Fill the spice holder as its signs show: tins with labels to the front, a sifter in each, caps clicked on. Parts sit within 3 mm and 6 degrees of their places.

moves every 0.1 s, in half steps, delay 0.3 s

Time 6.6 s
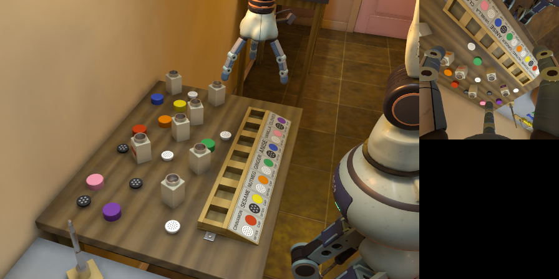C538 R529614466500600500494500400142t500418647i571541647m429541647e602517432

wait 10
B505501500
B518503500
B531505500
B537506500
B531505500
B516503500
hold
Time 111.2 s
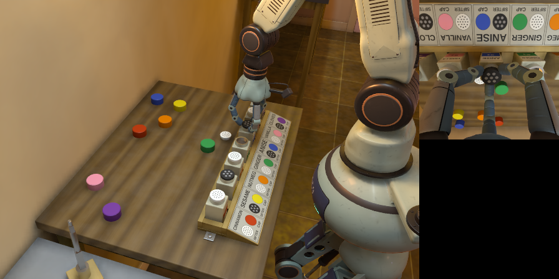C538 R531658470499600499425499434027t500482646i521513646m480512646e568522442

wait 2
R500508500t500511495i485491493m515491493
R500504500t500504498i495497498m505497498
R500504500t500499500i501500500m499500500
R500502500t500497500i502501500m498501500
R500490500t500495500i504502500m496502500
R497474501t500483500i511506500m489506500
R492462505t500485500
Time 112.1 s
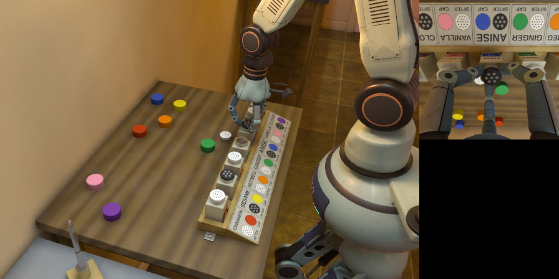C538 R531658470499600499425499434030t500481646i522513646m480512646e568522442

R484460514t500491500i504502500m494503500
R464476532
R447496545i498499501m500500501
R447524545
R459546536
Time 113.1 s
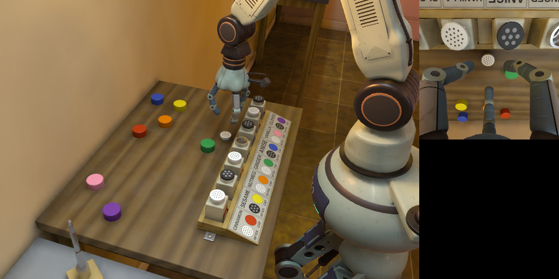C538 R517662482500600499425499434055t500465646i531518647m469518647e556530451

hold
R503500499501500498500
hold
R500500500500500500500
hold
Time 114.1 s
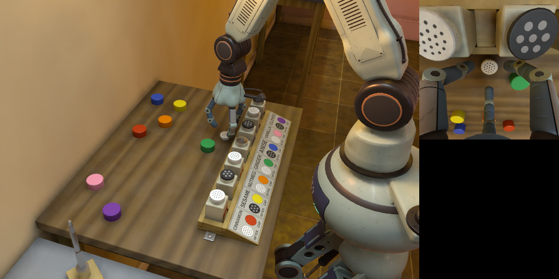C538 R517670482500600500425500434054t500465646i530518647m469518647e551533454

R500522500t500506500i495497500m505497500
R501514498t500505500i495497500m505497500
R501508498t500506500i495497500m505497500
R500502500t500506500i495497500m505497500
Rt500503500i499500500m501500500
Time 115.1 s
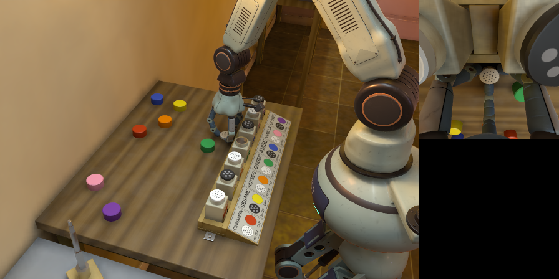C538 R517677482500600500425500434029t500478647i520511647m480511647e547537457

R500498500
R500486500
R500470500
R500444496
R503422488
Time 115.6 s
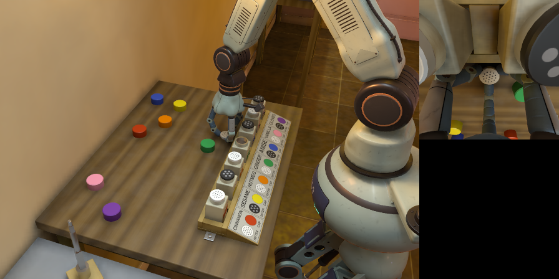C538 R517677482500600500425500434028t500478646i519511646m480511646e547537457

R508412472
R513418452
R518432429
R522454415
R524476409
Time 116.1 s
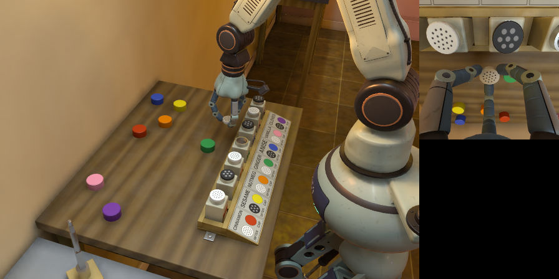C538 R518659478499600500425500434028t500478646i519511646m480511646e558528449

R520494414
R516506437
R510510461
R504506482
hold
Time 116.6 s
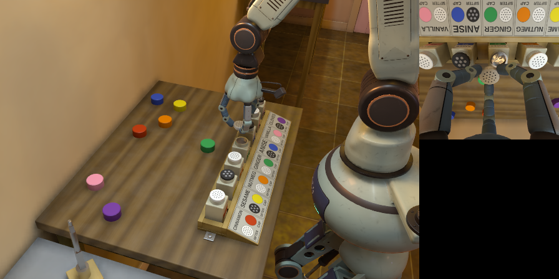C538 R524651455499600501425500434028t500479646i519511646m481511646e574519434

hold
hold
R500514500498500499500
R500524500i478489488m521490489
R500526500498500499500
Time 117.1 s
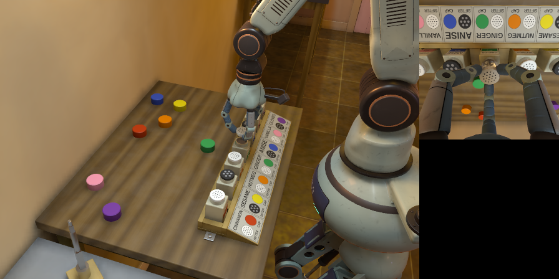C538 R525651452500600500425500434028t500479646i519511646m481511646e574519434

R500524500
R500522500
R500520500
R500516500
R500516500
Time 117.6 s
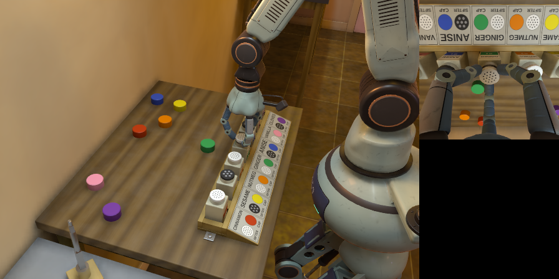C538 R525658452500600499425499434028t500479646i519511646m481511646e568521436

Ri479488489m520488489
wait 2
R501510498t500508497i488493495m511494495
R501506498t500501500i499499500m501500500
R500504500t500498500i501501500m499501500
R500500500t500497500i503502500m497502500
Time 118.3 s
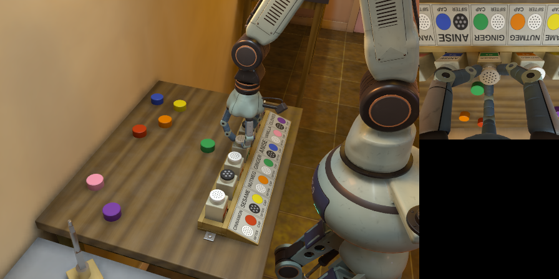C538 R525658452500600499425499434028t500479646i519511646m480511646e567522436

R500488500t500491500i508505500m492505500
R501474498t500487500i511506500m489507500
R509472496t500491500i508505500m492505500
R519480493499500497500i503502500m497502500
R528490489499500494500m500500501
R533498488500500493500
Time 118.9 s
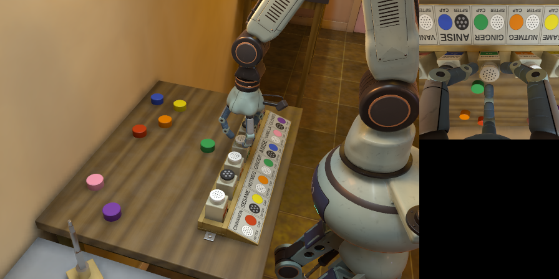C538 R525655452500600499425499434050t500467646i529516646m471517646e572520435

R528506489500500493500
R518512494
R508520498
R503524499
R503528499m498501501
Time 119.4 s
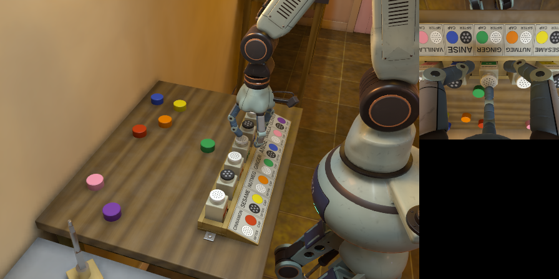C538 R532653449505600498425502434054t500465646i530517646m470517647e575519433

R503532499
R506530499m493504506
Rm489506509
Rm485508510
Rm482510511
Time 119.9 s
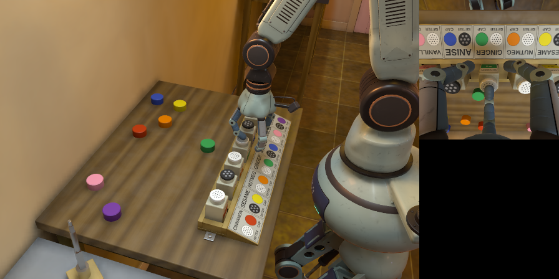C538 R532656449503600499425501434048t500465646i530517646m477513640e573520434

Rm478513512
R504524498m474515513
R504528498m473515512
Rm472516512
Rm470517512
Rm469518512
Rm468519511
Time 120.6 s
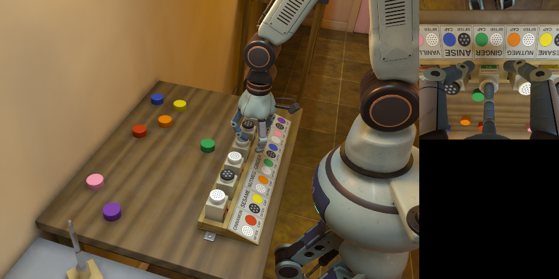C538 R532657449502600499425501434044t500465646i530517646m482510639e573520434

Rm467519511
R503516499t500496501i504502501m462522510
R503492499m460523509
R496478502i503502500m460523507
R489482507t500499500m467519501
R475484517m495503499
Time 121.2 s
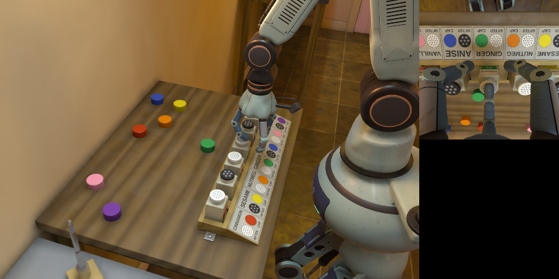C538 R533656449503600499425502434051t500463647i532518647m477513642e573520434

R455484531m517490500
R437490541500500500500m522487499
R427504549501500503500m517490499
R422522553m509495499
R426542551502500504500
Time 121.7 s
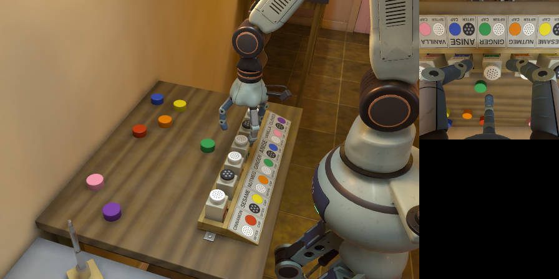C538 R526650454505600498425503434072t500461647i534520646m453527648e574519434

R436556543503500507500
R452564532
R467558522501500506500
R482542515
R491524506502500504500
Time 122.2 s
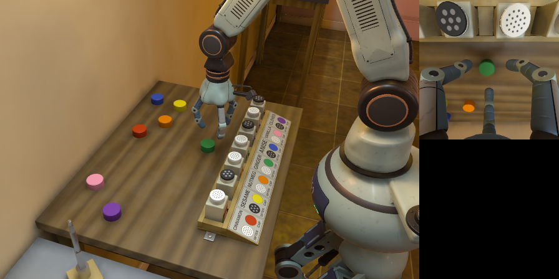C538 R507660467502600499425501434062t500461647i534520646m466520647e556528443

R496510502
R500504500
hold
hold
R500512500t500505500i496498500m505497500
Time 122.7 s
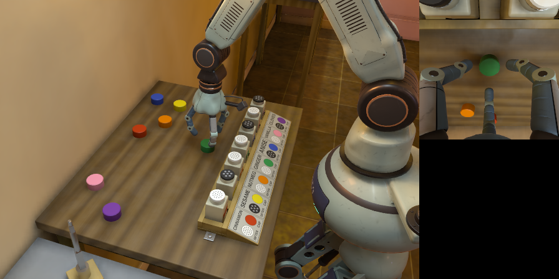C538 R503668469500600500425500434062t500461647i534520646m466520647e547534447

R500526500
R500532500t500506500i496497500m505497500
R501530498t500506500i496497500m505497500
R500522500t500506500i496498500m505497500
R502514501t500506500i496498500m505497500
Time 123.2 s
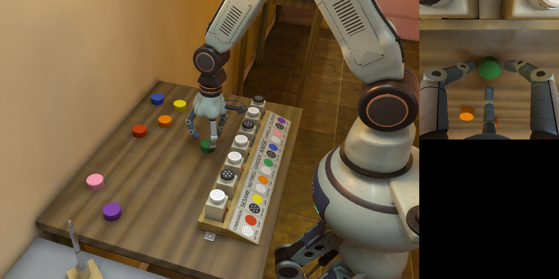C538 R503673469500600500425500434053t500466647i530518646m470517647e544536448

R500506500t500506500i496498500m505497500
Rt500506500i496498500m505497500
R500502500t500500499i496498500m501499499
Rt500504498i495497498m506496497
Rt500511495i487492494m515491493
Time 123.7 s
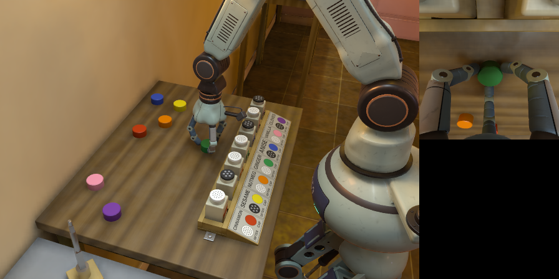C538 R503676469500600500425500434040t500474647i526515647m476514647e542538449

Rt500518493i480488490m522488489
Rt500516494i482490492m520489491
Rt500512495i486492494m516491493
R500498500t500513495i483491493m518489492
R501490498t500515494i482490492m519488491
R505478496i481490491m520488490
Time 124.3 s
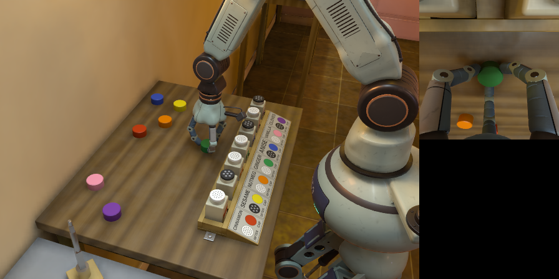C538 R503676469500600500425500434036t500476646i524514646m477513646e542538449

R512456491
R521438485
R529426476
R541424469t500517492i479488489m522487488
R548428464t500519491i476487487m525485486
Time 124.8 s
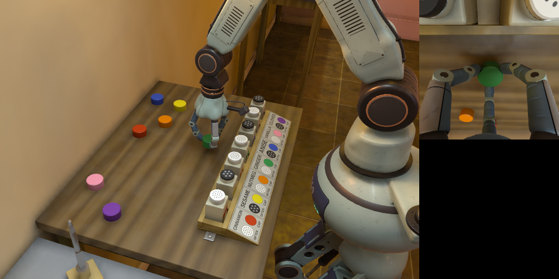C538 R505667467499600500425500434036t500476646i524514646m477513646e549532446

R554434458t500521490i474485486m527484484
R555452456t500522489i473485485m528483483
R551472459
R539490468
R524500480t500519491i476486487m526485485
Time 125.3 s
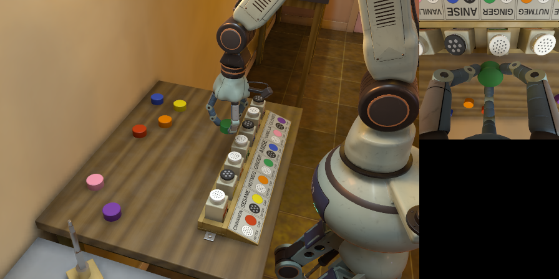C538 R517650458499600500425500434035t500476646i523514646m477513646e567522437

R511502493t500517493i478487489m524486488
Rt500515494i480488491m522488490
R500500500m522488489
hold
R500502500i480490491m521488490
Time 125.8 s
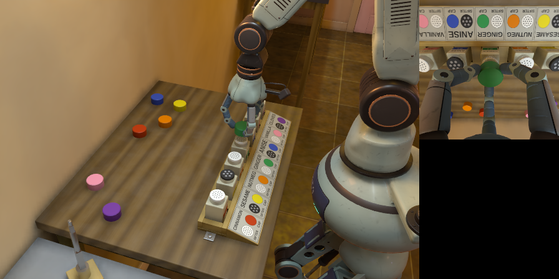C538 R525648452499600500425500434035t500476646i524514646m477513646e577518433

R498514499m520488490
R498524499t500515494i481490491
R498528499
R500530500501500503500
R500528500
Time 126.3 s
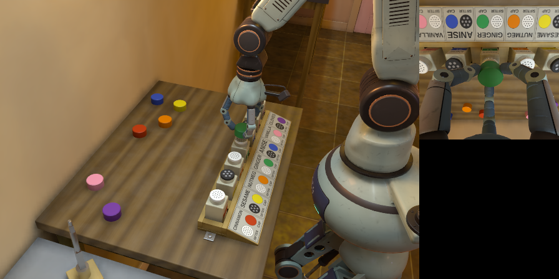C538 R524651452500600500425500434036t500476646i524514646m477513646e575519434

R500526500
R500526500
R500526500
R502526501t500517493i480488491m522488489
R500530500t500520491i476486488m526485486
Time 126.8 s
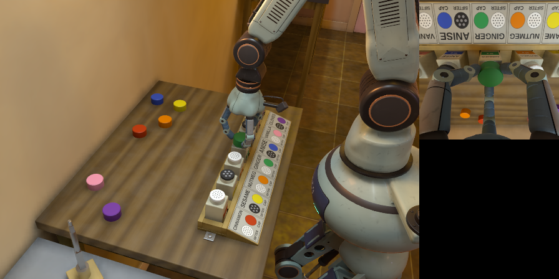C538 R524657452499600500425499434035t500476646i524514646m477513646e569521435

Rt500523488i471483484m530482482
R500526500t500525488i469482483m531481481
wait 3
R500514500t500518492i477487489m523486488
R500506500t500505498i493496498m507496498
R500504500t500499500i501500500m499500500
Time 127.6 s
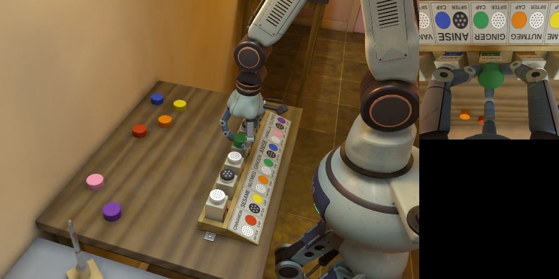C538 R524659452498600500425499434034t500477645i524514644m478513645e567522436

R500502500t500497500i502501500m498501500
R500490500t500494500i504502500m496502500
R499476502t500486501i511506501m490506501
R496462502t500487501m490505501
R488458504t500492501i505503501m494503501
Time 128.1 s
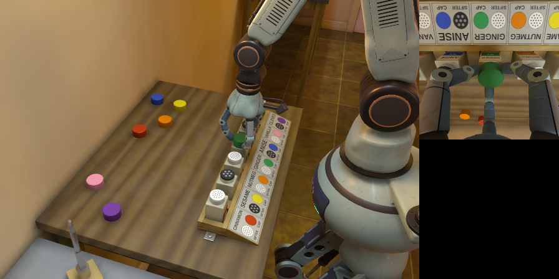C538 R524658452498600500425499434039t500475645i526515645m476514645e568521436

R467472515i500500501
R446494526
R424512535
R409520540
R403524543500500500500
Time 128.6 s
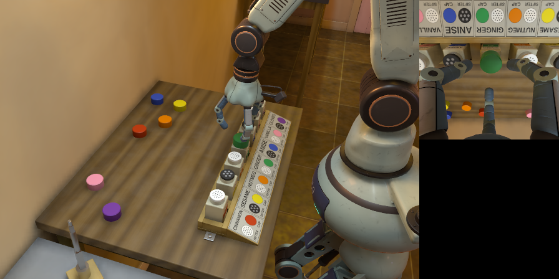C538 R520650455498600500425499434062t500461646i534520646m466519647e571520435

R402524545
R404526544
R403526543
R403528543
R403530543
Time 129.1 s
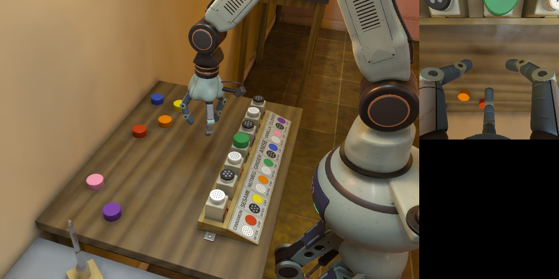C538 R495655466499600500425499434062t500461646i534519647m466519647e549532444

R404532544
R407532544500500500500
R411530541
R417526538
R438518528
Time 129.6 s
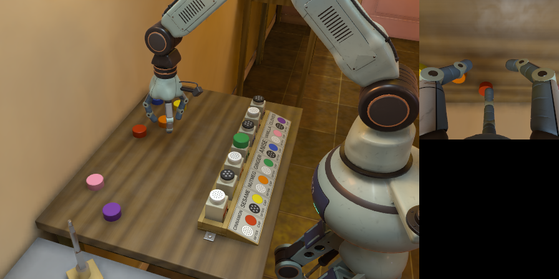C538 R469663478500600500425500434062t500461646i534519647m466519647e531550452

R462510516
R483502508
hold
hold
hold
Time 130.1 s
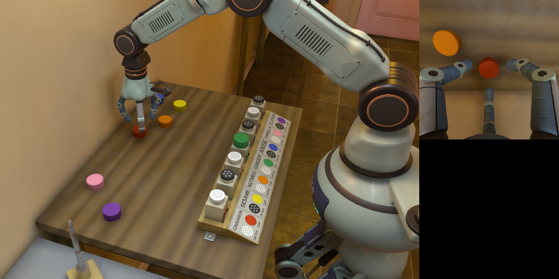C538 R452668485500600499425500434062t500461646i534519647m466519647e522563456

R500514500t500505500i496498500m504497500
R500526500502500501500
R500532500t500505500i496498500m504498500
R500528500t500505500i496497500m505498500
R500524500t500505500i496497500m504498500
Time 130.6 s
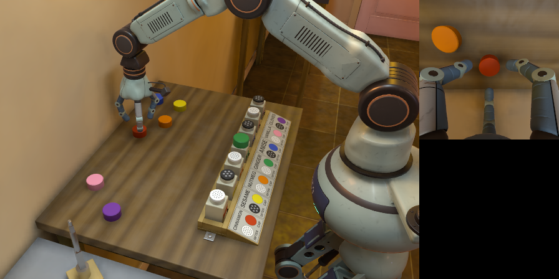C538 R452669485500600500425499434060t500462646i533519647m467519647e522563457

R500516500t500505500i496498500m504498500
Rt500505500i496498500m504497500
R500502500t500505500i496498500m504497500
Rt500505500i496498500m504497500
Rt500503499i496498499m504498499
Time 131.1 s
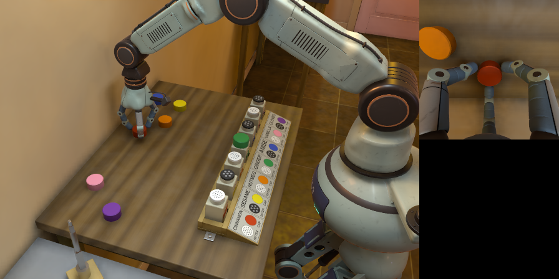C538 R452676485499600500425500434044t500471646i527515647m474515647e520567457

Rt500509497i488493495m513493495
Rt500515493i480488490m520488490
Rt500517492i478487489m522487488
hold
R501498498t500518491i476486487m524486486
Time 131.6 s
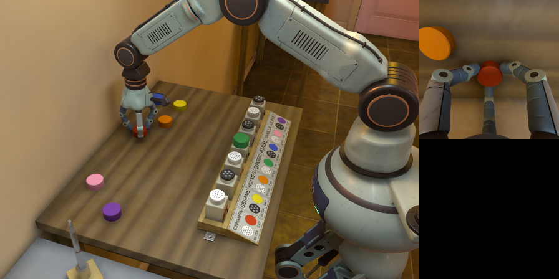C538 R452676485499600500425500434037t500475646i523513646m477513647e520567457

R505492491t500521490i472485484m527484484
R512484481i471484483m528483483
R527480460t500523489i470484482m529483482
R541476438
R549476425
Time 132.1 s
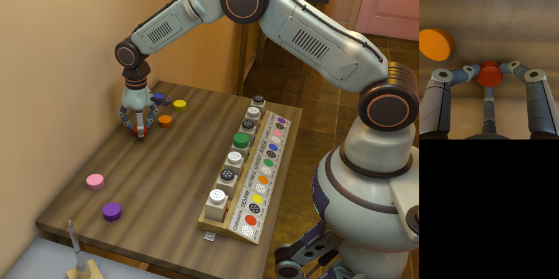C538 R453675484499600500425500434035t500476646i524513646m477513646e521566457

R554476416
R556476413
R555476414
R555476414
R555476414
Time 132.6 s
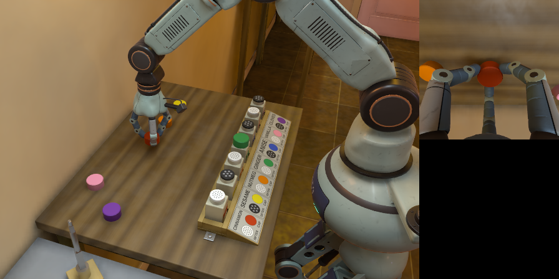C538 R465669466499600501425500434035t500476646i523513646m477513646e528551447

R554474416
R554474416
R555472414
R555470414
R554470413
